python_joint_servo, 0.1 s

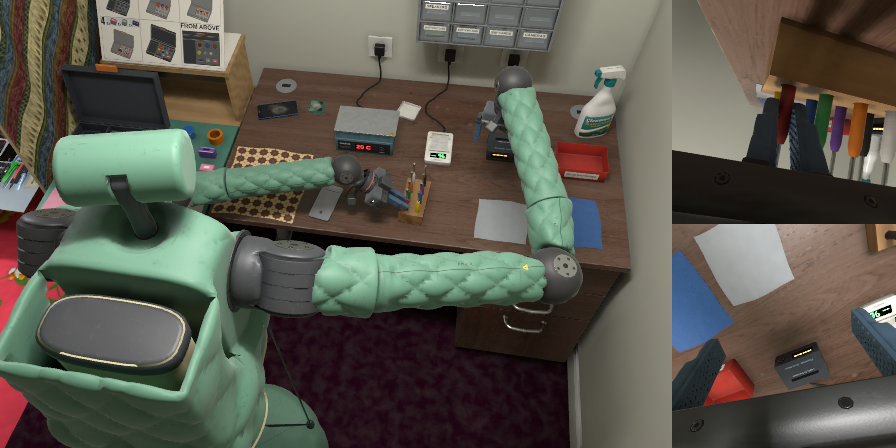R joints 46 71 -37 95 77 -100 28, 724 -649 430, 0 0 -100, 21 98 0, 110. L joints 50 4 -77 88 65 -42 -20, 635 -414 234, 0 -82 -57, 100 0 0, 11. Torso joints 699. Base. Camera -483 -491 1673, 57 15 -81, 19 -98 -5
right.servo_j([0.794, 1.241, -0.652, 1.657, 1.348, -1.748, 0.497])
right.gripper.move(0.110)
left.servo_j([0.866, 0.066, -1.349, 1.527, 1.135, -0.733, -0.345])
left.gripper.move(0.011)
torso.move(0.699)
base.move(0.000, 0.000, 0.000)

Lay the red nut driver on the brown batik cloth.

left.gripper.move(0.000)
